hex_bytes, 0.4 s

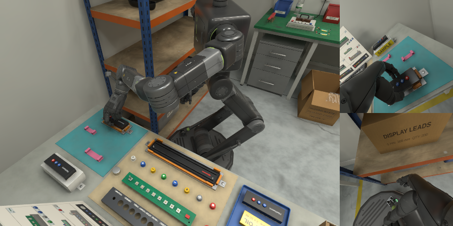R 114 994 1188, -29 66 -69, -50 51 70, 96, tips 15 -12 123, 21 106 124, 4 106 125, -13 107 122, -28 104 102. L -260 660 670, 0 100 0, 55 0 83, 43, tips 14 -16 124, 24 -74 125, 6 -74 125, -10 -43 56, -22 -41 51. Base. Camera 1502, -1 68 73, 100 1 0

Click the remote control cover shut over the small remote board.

8008008008008008000008008008008008008008008008008008008008008008007CC8295C28DB8F28CB3C98088BE7FC80170180180071280180281984D7FE80E82D800800800
